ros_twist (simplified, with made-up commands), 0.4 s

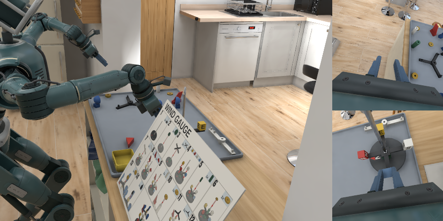R 525 -434 947, 50 1 -87, 2 -100 0, 23. L 433 250 967, 68 0 -74, 0 -100 0, 36. Base. Camera 195 -1390 1450, 31 86 -41, 95 -32 4

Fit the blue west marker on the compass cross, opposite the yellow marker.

right_twist: {linear: {x: 0.001, y: 0.000, z: -0.037}, angular: {x: -0.02, y: -0.01, z: 0.00}}
right_gripper: {position: 0.000}
left_twist: {linear: {x: 0.000, y: 0.000, z: 0.000}, angular: {x: 0.00, y: 0.00, z: 0.00}}
left_gripper: {position: 0.036}
cmd_vel: {linear: {x: 0.000, y: 0.000}, angular: {z: 0.000}}
